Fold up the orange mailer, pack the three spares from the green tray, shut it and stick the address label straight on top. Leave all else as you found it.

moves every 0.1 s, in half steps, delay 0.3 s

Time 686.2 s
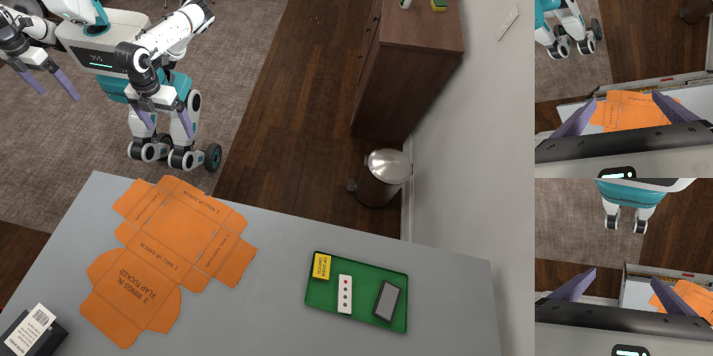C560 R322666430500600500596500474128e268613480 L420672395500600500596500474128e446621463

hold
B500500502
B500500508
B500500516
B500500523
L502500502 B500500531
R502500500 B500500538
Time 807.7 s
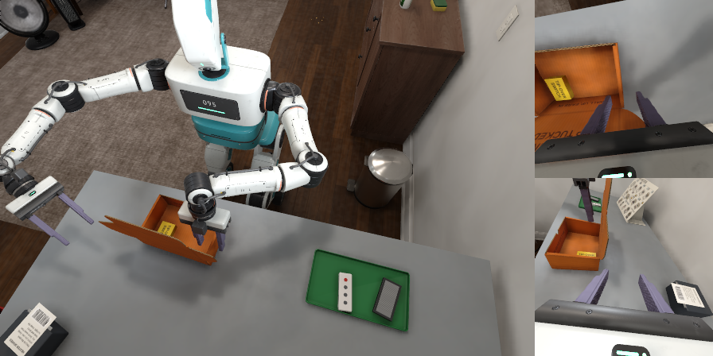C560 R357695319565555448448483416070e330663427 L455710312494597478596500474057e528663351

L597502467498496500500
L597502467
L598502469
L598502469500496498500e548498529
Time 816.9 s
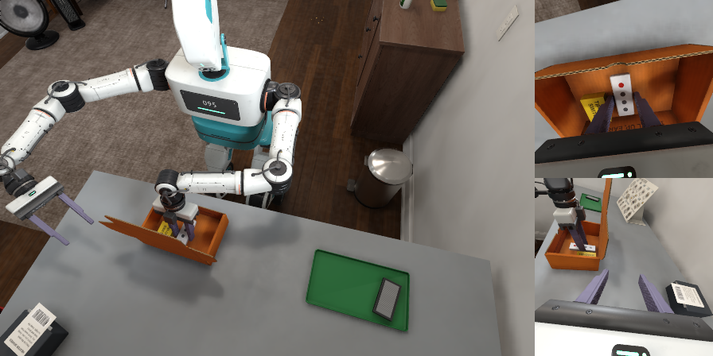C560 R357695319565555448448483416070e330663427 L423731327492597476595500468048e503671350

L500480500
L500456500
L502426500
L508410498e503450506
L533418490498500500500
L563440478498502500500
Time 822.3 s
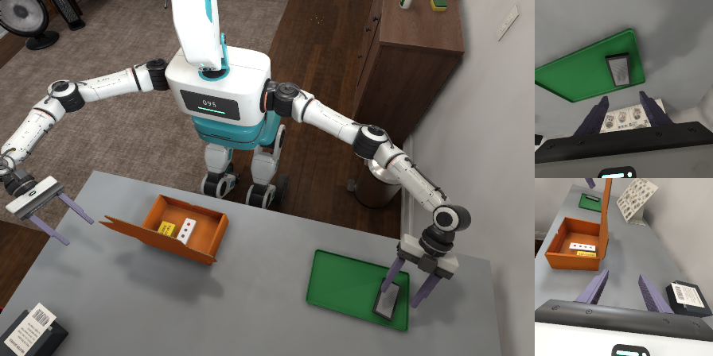C560 R357695319565555448448483416070e330663427 L584711274470578445588500452072e574671378

L500558500
L500542500
L500522500
L500508500
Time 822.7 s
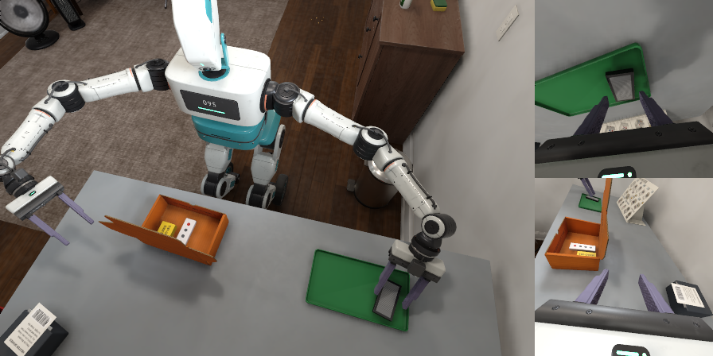C560 R357695319565555448448483416070e330663427 L584726274470578445588500452072e576676381

hold
L500500500500500500497
hold
hold
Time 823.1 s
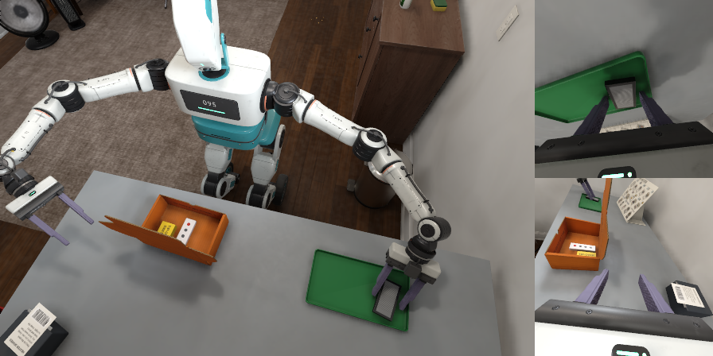C560 R357695319565555448448483416070e330663427 L584730274470578445588500452072e576678381

L498500500500500500497
hold
L500500502500500500497
hold
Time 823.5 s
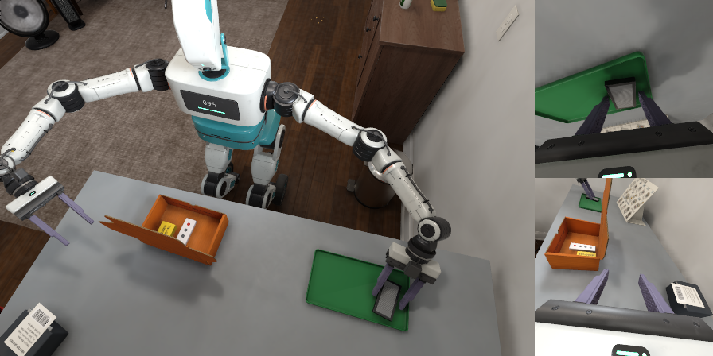C560 R357695319565555448448483416070e330663427 L584730274470578445588500452065e576678381

L502500500500500500497
hold
L500498500500500500497
hold
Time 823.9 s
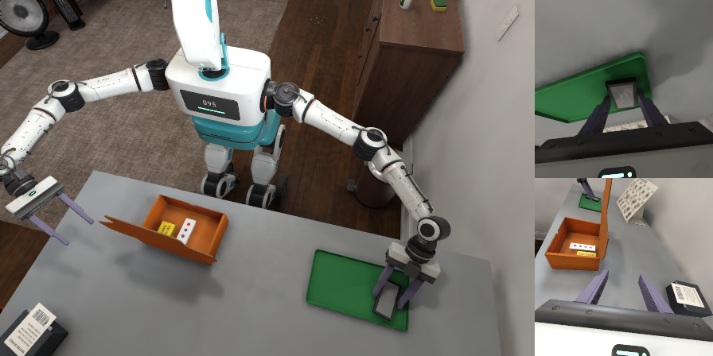C560 R357695319565555448448483416070e330663427 L584730274470578445588500452059e576678381

L500500500500500500497
hold
L500500500500500500497
hold
hold
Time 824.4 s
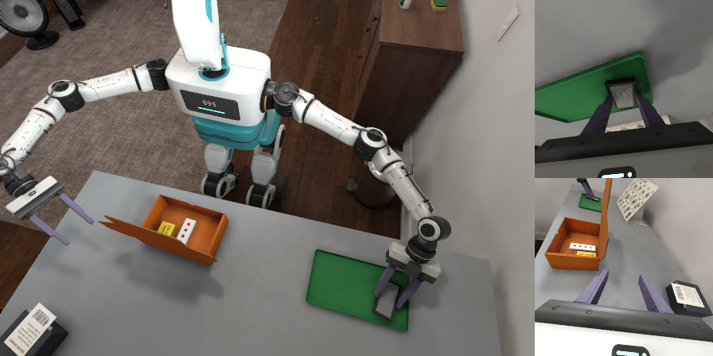C560 R357695319565555448448483416070e330663427 L584730274470578445588500452056e576678381

L500486500
L500466500
L498436500
L494412501
Re500500502 L473412507e511472514
L446430517
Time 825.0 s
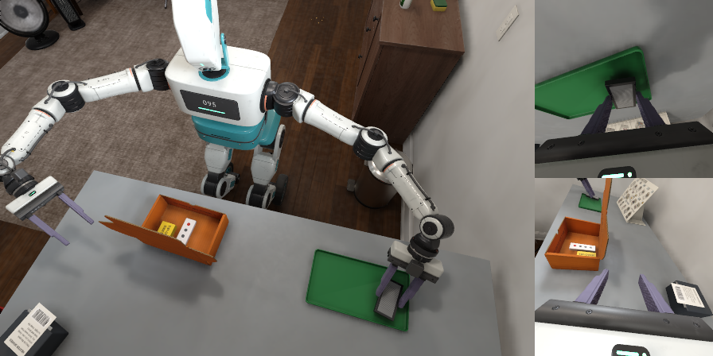C560 R357695319565555448448483416070e330663427 L584725274470578445588500452056e576677381

L426462527500498500500
L408488532500496500500
L403500533
L400502532500498502500
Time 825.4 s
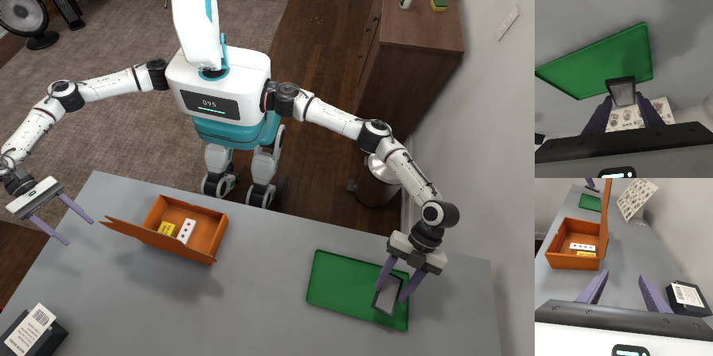C560 R357695319565555448448483416070e330663427 L576708277470578445588500452056e578672384

L400500532500498502500
L401500534500498502500
L403500533500496502500
L403500533
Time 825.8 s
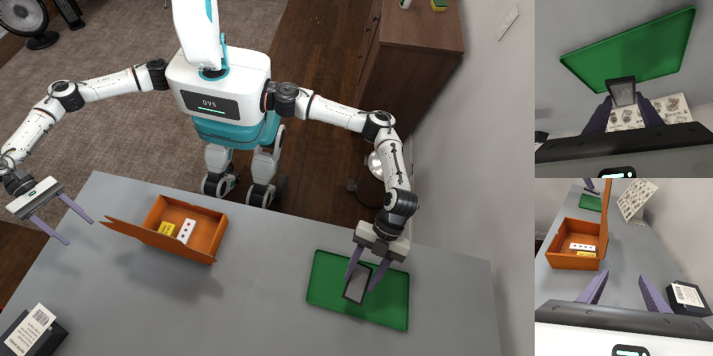C560 R357695319565555448448483416070e330663427 L555708284472578444589499455056e584673394

L401500534500498502500
L403502533500498500500
L402502531500496500500
L402500531
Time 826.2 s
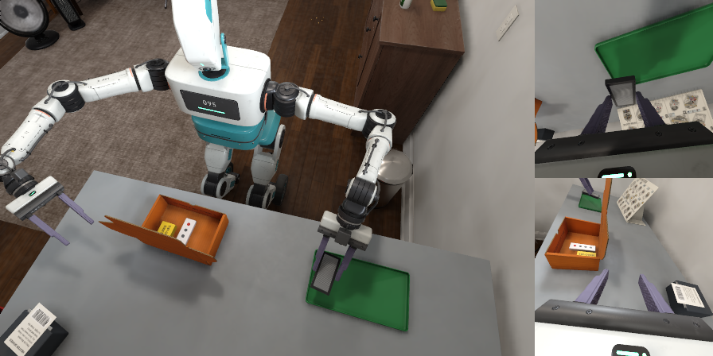C560 R357695319565555448448483416070e330663427 L534708291474578443591500458056e584673395

Re500500502 L403500533502498502500e478492459
L403500533502498502500
L403500533500496502500
L403502533
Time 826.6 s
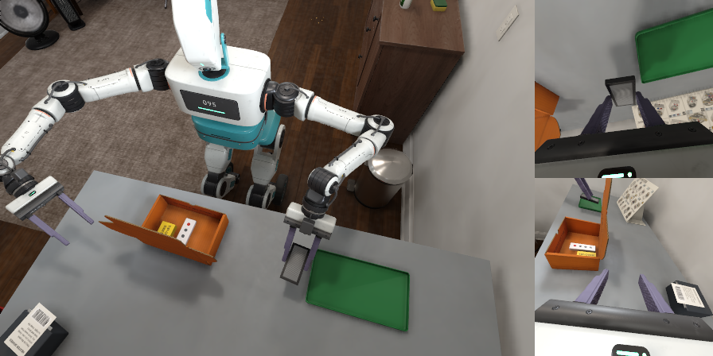C560 R357695319565555448448483416070e330663427 L512708298475578442592499460056e582674390

L405500533500498500500
L405500533500496500500
L402500531e431488436
L402500531500498502500e423482440
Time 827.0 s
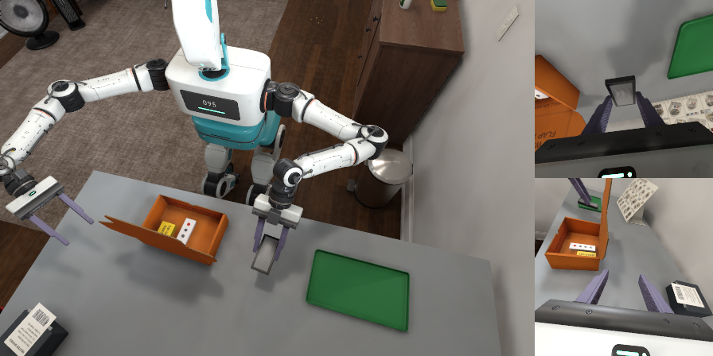C560 R357695319565555448448483416070e330663427 L491708305476578442593500462056e574672379

L405502533500496500500
L405502533500496500500
L403500533
L403500533500498502500
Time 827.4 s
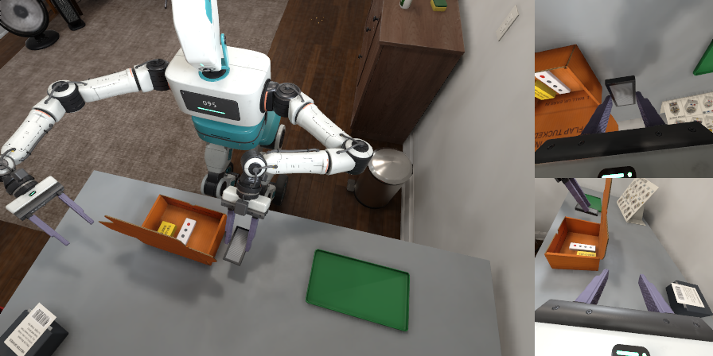C560 R357695319565555448448483416070e330663427 L470708312478578441594500465056e560670365

L403500533500498502500
L410500532e400488477
L445500519500500500500e439484489
Le479494498
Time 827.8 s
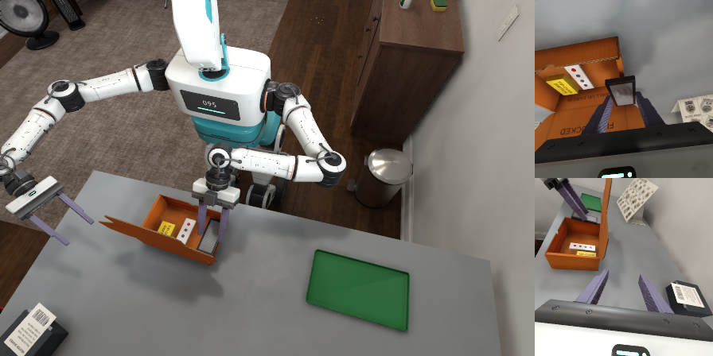C560 R357695319565555448448483416070e330663427 L449708320479578440595500468056e539668354

hold
L502500500
L500506500
L500534498500500500500
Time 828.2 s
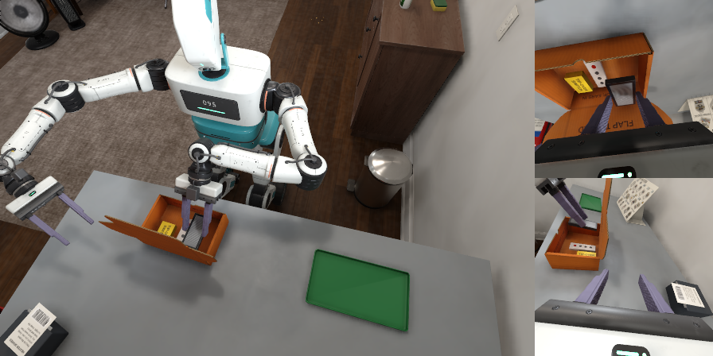C560 R357695319565555448448483416070e330663427 L439708323480578440595500468056e525666350

L500566498
L498582498
L498580498
L500562498
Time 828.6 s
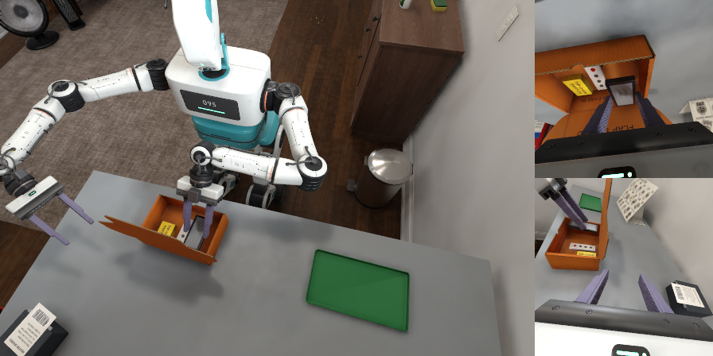C560 R357695319565555448448483416070e330663427 L439713323480578441595500468056e526668350

L500542500500500500508
L500520500
hold
hold
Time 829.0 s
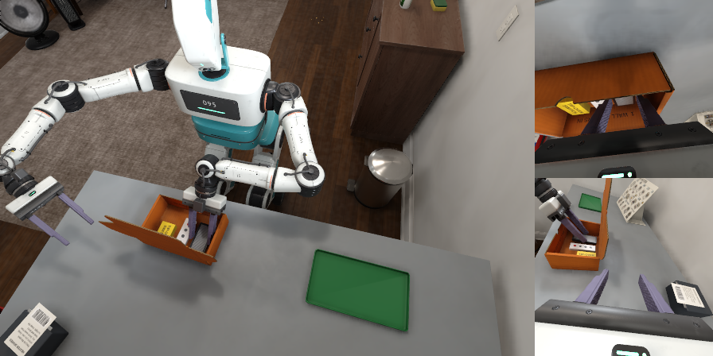C560 R357695319565555448448483416070e330663427 L438729322480578440595500468056e526677350

hold
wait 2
L500460500e498472498
L500424500500500500496
L500414502506500497500
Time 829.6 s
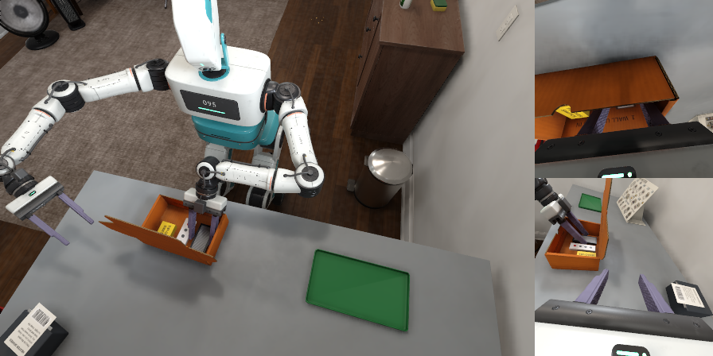C560 R357695319565555448448483416070e330663427 L438730322480578440595500468064e526678350

L505426503515498495488
L513438504523498493500
L523452504527500491485
L539472501529500490500
